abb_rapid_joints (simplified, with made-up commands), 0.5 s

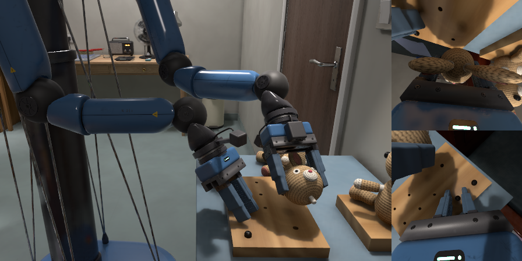R joints -27 6 87 -21 -59 -146, 573 -40 821, 64 -2 -77, -2 -100 0, 26. L joints -11 18 78 26 -58 -37, 658 19 880, 53 -49 -69, 67 74 -1, 72. Torso joints 705. Base. Camera 794 -542 1188, -53 78 -34, 83 56 0
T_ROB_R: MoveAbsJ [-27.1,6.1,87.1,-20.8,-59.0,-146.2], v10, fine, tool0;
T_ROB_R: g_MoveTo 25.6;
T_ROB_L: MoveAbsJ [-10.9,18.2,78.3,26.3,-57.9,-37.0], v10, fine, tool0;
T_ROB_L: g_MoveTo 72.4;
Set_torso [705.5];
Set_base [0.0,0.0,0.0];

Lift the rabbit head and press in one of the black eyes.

T_ROB_R: MoveAbsJ [-27.0,6.1,87.8,-20.6,-59.6,-146.6], v10, fine, tool0;
T_ROB_R: g_MoveTo 0.0;
T_ROB_L: MoveAbsJ [-10.9,18.1,78.4,26.3,-57.9,-37.0], v10, fine, tool0;
T_ROB_L: g_MoveTo 62.4;
Set_base [-0.1,0.0,0.0];
